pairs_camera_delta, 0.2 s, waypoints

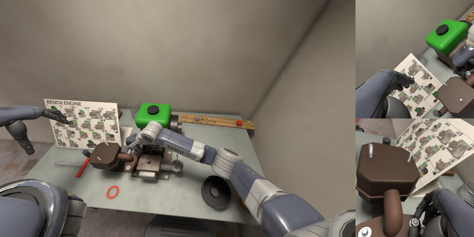R -227 174 614, -15 81 57, -78 -45 43, 5, tips 17 32 106, 18 61 107, 6 44 69, -10 40 61, -21 40 56. L -410 51 378, 0 68 73, -25 71 -66, 96, tips 15 12 123, 21 -106 124, 4 -106 125, -13 -107 122, -28 -104 102. Base. Head 5 47. Camera 675, 0 -68 -73

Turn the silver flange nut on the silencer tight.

R: position x=-1 y=-2 z=+0 rotation rx=-0.1 ry=-15.3 rz=-15.8 grip=-1 thumb thumb_x=+1 thumb_y=+2 thumb_z=-1 index index_x=+0 index_y=-1 index_z=+0 middle middle_x=+0 middle_y=+0 middle_z=+5 ring ring_x=+0 ring_y=+0 ring_z=+4 little little_x=+0 little_y=+0 little_z=+4 | L: position x=+0 y=+0 z=+0 rotation rx=+0.0 ry=+0.1 rz=-0.1 | base forward=+0 left=+0 turn_left=+0.0
